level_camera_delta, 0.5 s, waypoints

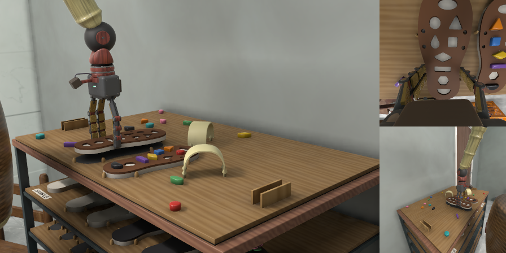R -238 313 1175, 0 100 0, 64 0 -77, 90. Base. Camera 369, -1 24 97, 100 3 0

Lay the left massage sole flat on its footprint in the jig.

R498504498501494499487 B500500500
